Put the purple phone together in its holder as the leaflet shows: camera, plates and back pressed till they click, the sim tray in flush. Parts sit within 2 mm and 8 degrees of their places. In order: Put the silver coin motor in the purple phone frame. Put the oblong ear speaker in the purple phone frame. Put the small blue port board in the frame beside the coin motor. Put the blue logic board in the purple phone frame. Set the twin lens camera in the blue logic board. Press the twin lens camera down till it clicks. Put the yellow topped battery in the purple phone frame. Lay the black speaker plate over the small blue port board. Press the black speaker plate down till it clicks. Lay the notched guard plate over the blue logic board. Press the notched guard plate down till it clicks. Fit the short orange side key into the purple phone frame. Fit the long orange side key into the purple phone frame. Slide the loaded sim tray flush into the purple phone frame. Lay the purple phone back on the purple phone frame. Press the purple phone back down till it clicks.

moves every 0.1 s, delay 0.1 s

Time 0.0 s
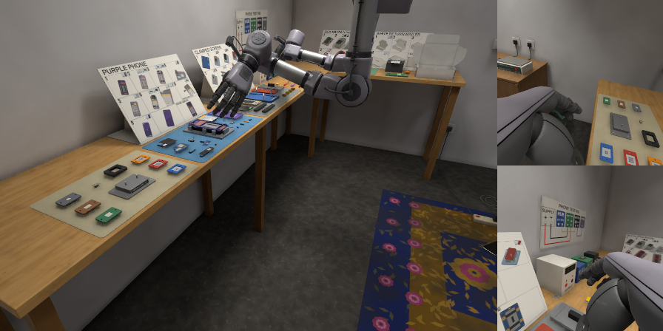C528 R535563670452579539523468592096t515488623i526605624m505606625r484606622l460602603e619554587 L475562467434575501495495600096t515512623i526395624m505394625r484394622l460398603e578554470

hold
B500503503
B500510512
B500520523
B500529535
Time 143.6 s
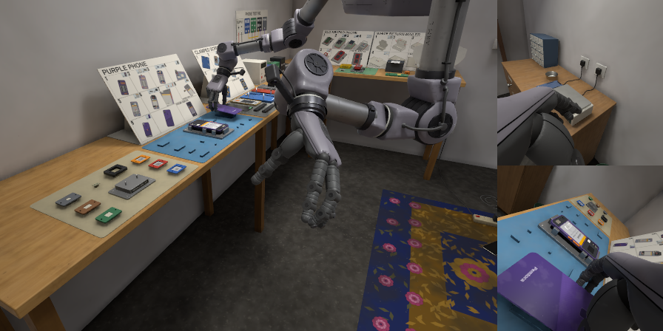C528 R466600582492600505455501411070t515504624i524589625m505589625r488542557l472540551e549524579 L513562342445575463439495579096t515512623i526395624m505394625r484394622l460398603e596554403

R491494458502499511500
R488498455499499507500
R487500454497499501500
R487502455496500496500
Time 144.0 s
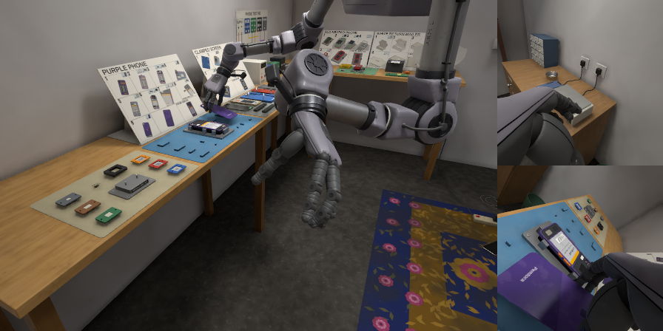C528 R461597566476597509456498410070t515504624i524589625m505589625r488543556l472540551e558528578 L513562342445575463439495579096t515512623i526395624m505394625r484394622l460398603e596554403

R487502461495500491500
R488504465494500486500
R489505468495500486500
R490506471497499489500
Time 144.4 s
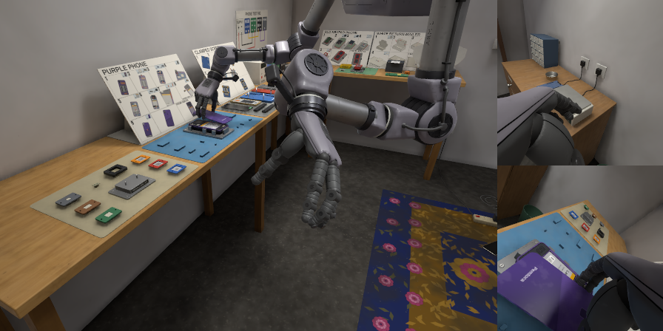C528 R456599548488599502455496411070t515504624i524589625m505589625r488543556l472540551e549537564 L513562342445575462439495579096t515512623i526395624m505394625r484394622l460398603e596554404

R494508479499499493500
R496509488
R499506496
hold
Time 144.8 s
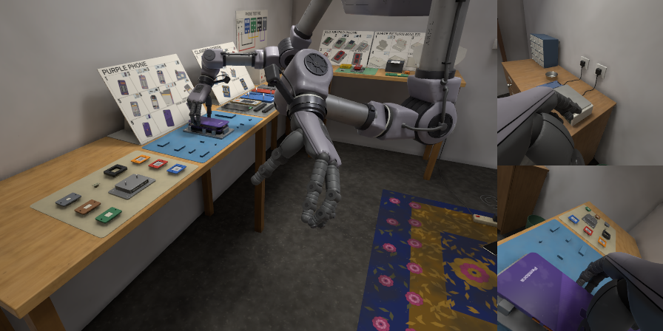C528 R453602539499600499456499410070t515504624i524589625m505589625r488543556l472540551e540540553 L513562342445575462439495579096t515512623i526395624m505394625r484394622l460398603e596554403

hold
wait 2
R499502500
R499505500500500499500
R499505500
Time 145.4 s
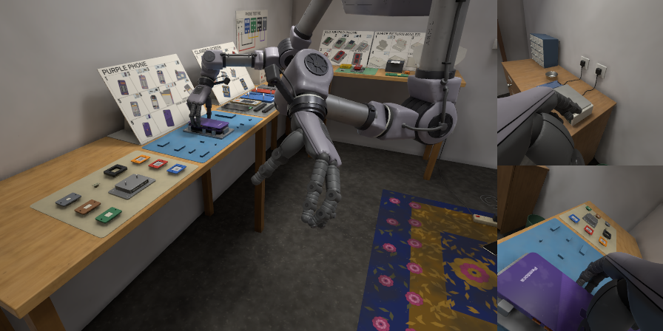C528 R453603539499600499456499410070t515504624i524589625m505589625r488543556l472540551e540540553 L513562342445575463439495579096t515512623i526395624m505394625r484394622l460398603e596554403

R499503500
R500502500500499500500
R500501499500498500500
R500500500500500500500
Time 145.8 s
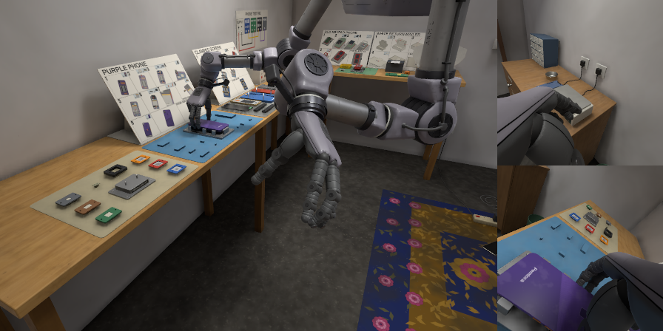C528 R453604539500600499456499410070t515504624i524589625m505589625r488543556l472540551e539540552 L513562342445575463439495579096t515512623i526395624m505394625r484394622l460398603e596554403

R500500500500503500500
R501501501500502500500
R500501500500499500500t501509500i500495500m500494499
R500500500t501503500i500498500m500498500
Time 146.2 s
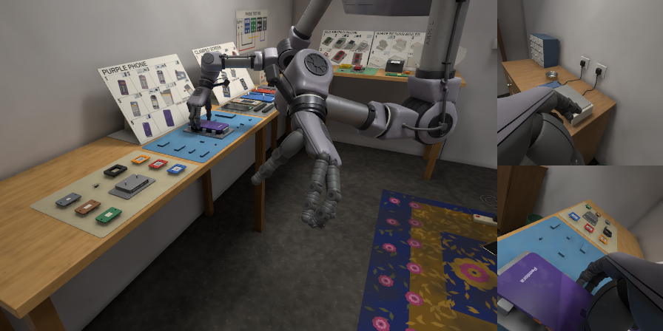C528 R453604539500600499455499411070t515504624i524589625m505589625r488543556l472540551e539541552 L513562342445575463439495579096t515512623i526395624m505394625r484394622l460398603e596554403

Rt500499500i500501500m500501500
hold
Ri500501500m500501500
Rt500499500i500501500m500501500
Rt500497500i500503500m500503500
Rt500496500i500504500m500504500
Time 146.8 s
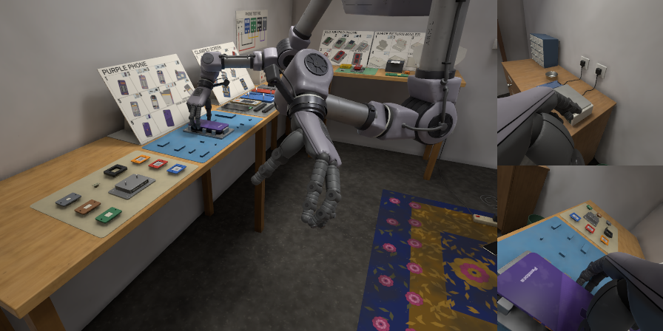C528 R453604539500600499456499410074t515502624i525591625m505591625r488543556l472540551e539540552 L513562342445575463439495579096t515512623i526395624m505394625r484394622l460398603e596554403

Rt500497500m500503500r500499502l500499502
Rt500499500i500501500r500499505l500499504
Rt500501500r500499505l501498505
Rr500499506l500499505
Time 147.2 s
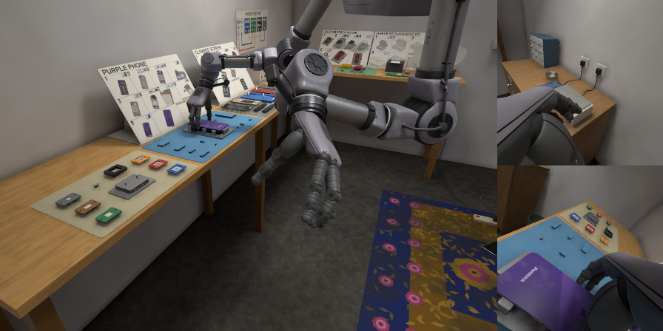C528 R453604539500600499456499410081t515498624i525594625m505594625r488542559l473539554e539540552 L513562342445575463439495579096t515512623i526395624m505394625r484394622l460398603e596554403

Rr500499505l500499504
Rr500499504
Rr500499503
R500499500l500500501
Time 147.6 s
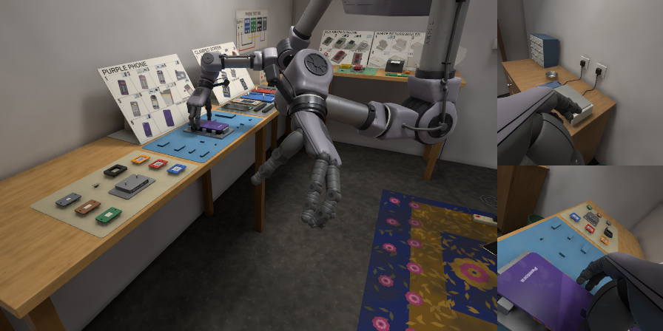C528 R453604539500600499456499410080t515499624i525594625m505594625r489540565l473538559e539540552 L513562342445575463439495579096t515512623i526395624m505394625r484394622l460398603e596554403

R500494500
R500489500t500503500i500497500m500498500
R502490500t500507500i499494500m500495500
R504495499t500510500i499491500m500492500
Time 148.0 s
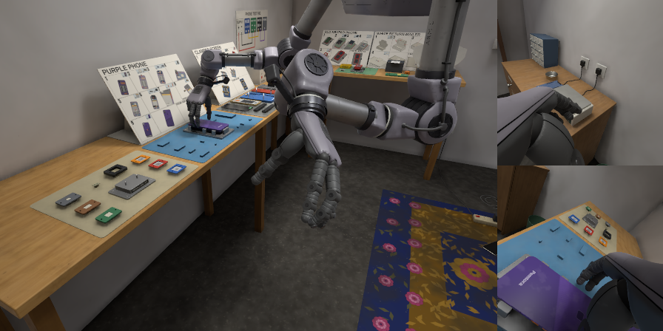C528 R453601539500600499456499410077t515501624i525593625m505593625r489540566l473538559e540540552 L513562342445575463439495579096t515512623i526395624m505394625r484394622l460398603e596554403

R505499498t500511500i499490500m500490500
R505499498t500511500i499489500m500489500
R504499498t500505500i499495500m500495500
R504500498500501500500t500503500i500495500m500495500
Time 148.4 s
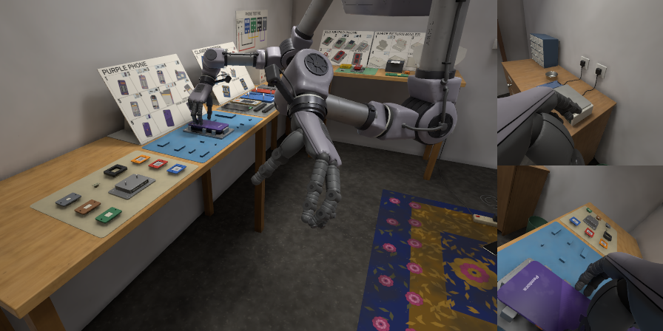C528 R455600538500600499456499410052t515514624i524580625m505581625r489540566l473538559e542541554 L513562342445575463439495579096t515512623i526395624m505394625r484394622l460398603e596554403

R505501498t500503500
R505500498t501518498i499490499m500490498r500501498l500500498
R505500498t500501500i500499500m500499500r500501500l500499500
R505501498i500502500m500501500l500500501
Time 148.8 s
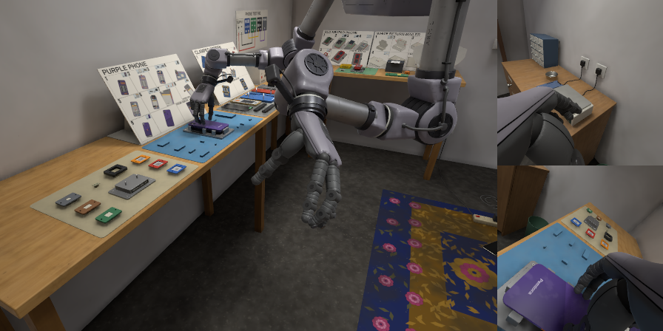C528 R457600537500600499455499411035t515523624i523573625m505574624r489540565l473538559e544541554 L513562342445575463439495579096t515512623i526395624m505394625r484394622l460398603e596554403

R505502498500500501500r500500501l500500501
R504502498
R503503498
R501504499
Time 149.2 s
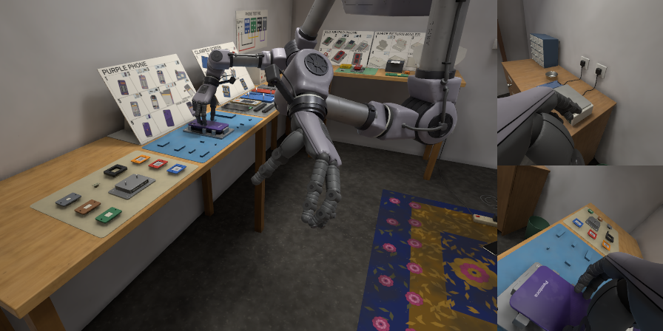C528 R459601536499600499455499411046t515516624i523577625m505577625r489541566l473538560e547542555 L513562342445575463439495579096t515512623i526395624m505394625r484394622l460398603e596554403

R501506500
R502507500
R503510500
R504513500
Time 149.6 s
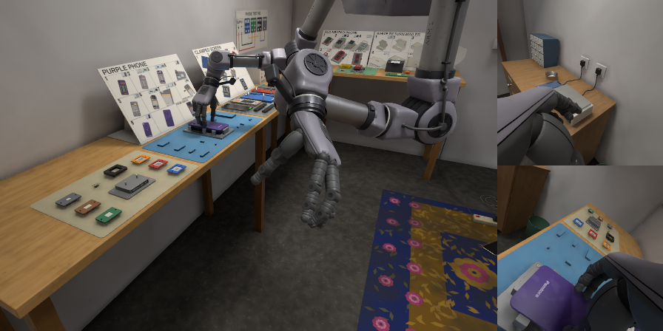C528 R459602536499600499455499411046t515516624i523577625m505577625r489541566l473538560e547542554 L513562342445575463439495579096t515512623i526395624m505394625r484394622l460398603e596554403

R504515500i500500501m500500501
R505516500t499500501
R506517500
R506516500
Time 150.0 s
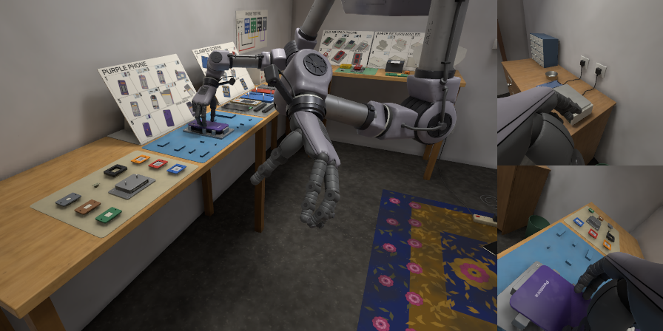C528 R459602536499600500456499410046t516516624i523577625m505577625r489541566l473538560e547542554 L513562342445575463439495579096t515512623i526395624m505394625r484394622l460398603e596554403

R505512500499501499500m500501500
R504507500t498501501
R503501500
R502496500
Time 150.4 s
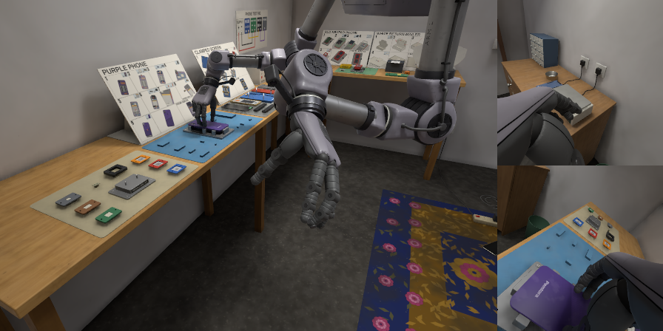C528 R459602536500600499455499411046t515517625i523577626m505577625r489541566l473538560e547542554 L513562342445575463439495579096t515512623i526395624m505394625r484394622l460398603e596554403

R500490500
R499487501t501500500
R500492500
R500497500
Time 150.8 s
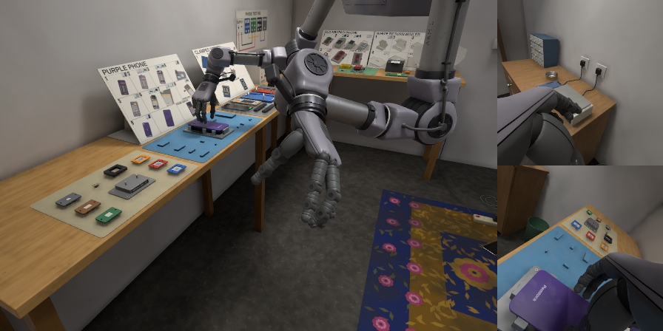C528 R459598536500600499455499411046t514517625i523577626m505577625r489541566l473538560e548542556 L513562342445575463439495579096t515512623i526395624m505394625r484394622l460398603e596554403

hold
hold
R500490500499502501500t500499499
R501480500498504502500t500495499i500504499m500504500
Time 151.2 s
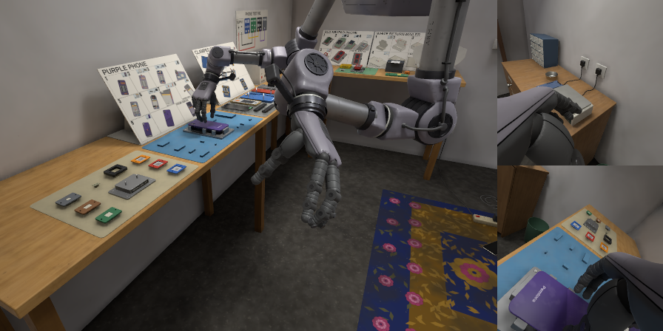C528 R459597536500600499455499411046t515517625i523577626m505577625r489541566l473538560e548541556 L513562342445575463439495579096t515512623i526395624m505394625r484394622l460398603e596554403

R502473502496509503500t500492500i501507500m500507500
R504472501494513503500t500490500i501510500m500510500
R507471501493514504500t500489500i501511500m500511500
R511473501493514505500t500489500i501511500m500511500
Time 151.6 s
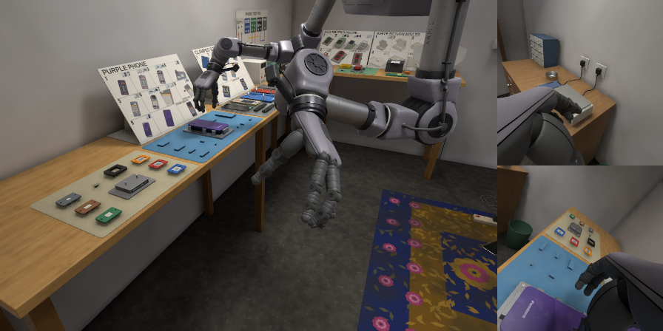C528 R460586536495600493442491419063t515508624i524586626m505586625r489541566l473538560e554538565 L513562342445575463439495579096t515512623i526395624m505394625r484394622l460398603e596554403

R518478500493514505500t500488500i501511500m500511500
R525484499493514506500i501508500m500508500
R529491499494514506500
R530498499495513506500
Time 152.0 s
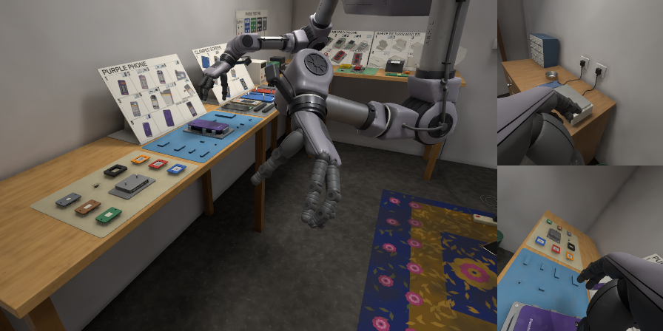C528 R468577536484598486428479434089t515495624i525599626m505598625r489541566l473538560e568528579 L513562342445575463439495579096t515512623i526395624m505394625r484394622l460398603e596554403

R526501499495511506500
R522501499496509505500
R512500500
hold
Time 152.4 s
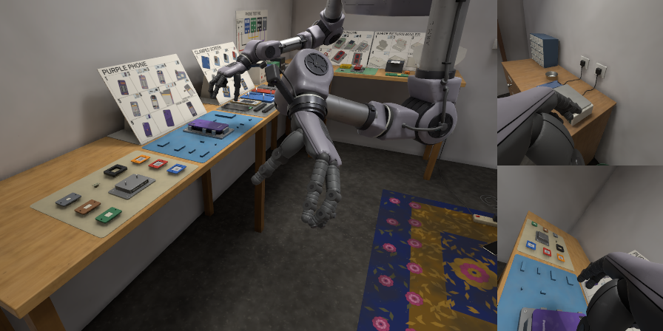C528 R478576535475595483421469447090t515494624i525599626m505599625r489541566l473538560e583522584 L513562342445575463439495579096t515512623i526395624m505394625r484394622l460398603e596554403

hold
R500501500
R500501500500501500500
hold
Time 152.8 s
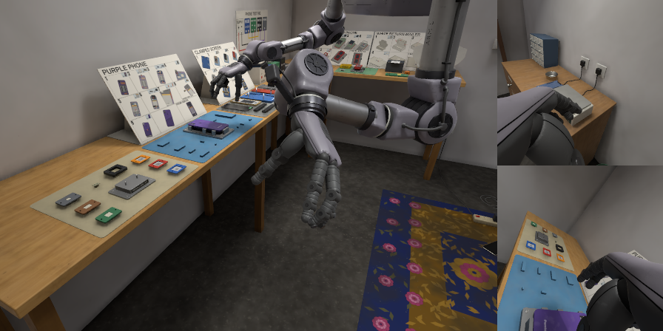C528 R478577535474595483421469447090t515494624i525599626m505599625r489541566l473538560e584521584 L513562342445575463439495579096t515512623i526395624m505394625r484394622l460398603e596554403

hold
hold
hold
hold
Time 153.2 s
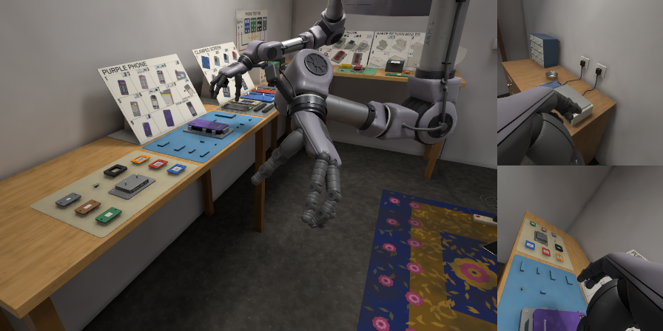C528 R478577535474595483420469448090t515494624i525599626m505599625r489541566l473538560e584522584 L513562342445575463439495579096t515512623i526395624m505394625r484394622l460398603e596554403

hold
hold
hold
hold
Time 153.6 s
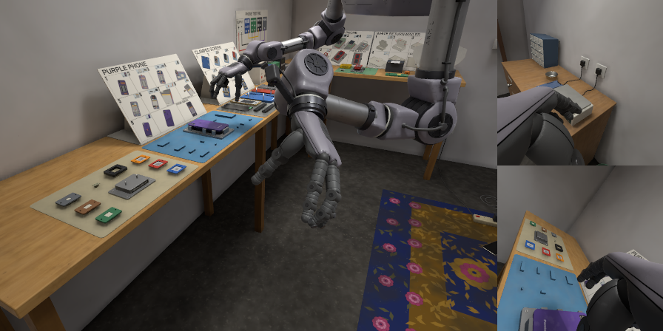C528 R478577535474595483420469448090t515494624i525599626m505599625r489541566l473538560e584522583 L513562342445575463439495579096t515512623i526395624m505394625r484394622l460398603e596554403

done
